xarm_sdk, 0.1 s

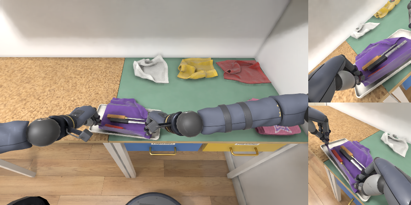R 396 56 864, -18 37 -91, 90 43 0, 0, tips 14 40 125, 21 50 125, 4 48 126, -13 47 122, -28 49 109. L 406 261 874, 14 -8 -99, -98 14 -16, 0, tips 12 -53 122, 20 -53 126, 2 -48 126, -12 -47 122, -28 -49 109. Base. Head 5 52. Camera 125 7 1401, 61 5 -79, 9 -100 0
right.set_servo_cartesian([395.7, 56.5, 864.2, -179.8, -24.6, 115.7])
right.set_gripper_position(0)
right.move_thumb(13.7, 40.1, 125.0)
right.move_index(20.9, 49.9, 125.5)
right.move_middle(4.2, 48.1, 126.0)
right.move_ring(-12.6, 47.2, 121.6)
right.move_little(-28.0, 48.9, 108.8)
left.set_servo_cartesian([406.1, 261.3, 873.8, -171.1, -3.6, -98.8])
left.set_gripper_position(0)
left.move_thumb(11.8, -53.4, 121.9)
left.move_index(19.8, -53.0, 126.3)
left.move_middle(2.0, -47.7, 125.8)
left.move_ring(-12.4, -47.4, 121.9)
left.move_little(-27.8, -49.4, 109.2)
base.move(0.0, 0.0, 0.0)
head.move(4.9, 51.9)

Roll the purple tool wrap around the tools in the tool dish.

right.set_servo_cartesian([404.4, 56.1, 870.0, -180.0, -23.5, 112.7])
right.set_gripper_position(1)
right.move_thumb(17.3, 63.2, 115.6)
right.move_index(19.3, 38.5, 120.9)
right.move_middle(4.8, 40.7, 122.0)
right.move_ring(-12.6, 48.0, 121.6)
right.move_little(-28.0, 48.8, 108.7)
left.set_servo_cartesian([415.4, 263.2, 879.6, -173.5, -4.1, -97.6])
left.move_thumb(17.1, -66.6, 116.3)
left.move_index(19.2, -36.2, 119.4)
left.move_middle(4.2, -41.0, 122.5)
left.move_ring(-12.3, -47.9, 121.9)
left.move_little(-27.7, -49.4, 109.2)
